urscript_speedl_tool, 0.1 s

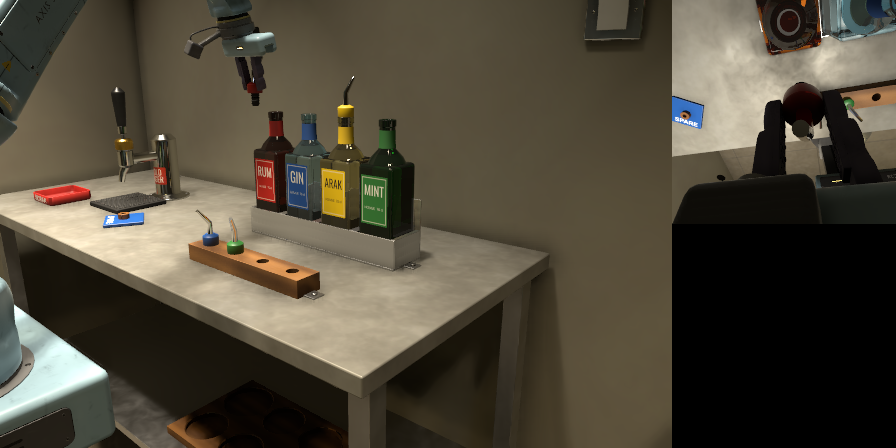R -166 37 1092, 16 97 18, 76 -1 -65, 27. Base. Camera 343, 0 28 96, 100 1 0

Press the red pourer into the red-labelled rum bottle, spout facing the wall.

speedl(in_tool([0.053, -0.005, 0.014, 0.03, 0.00, 0.03]), a=5)
rq_move(194)
set_base([0.000, 0.000, 0.00])
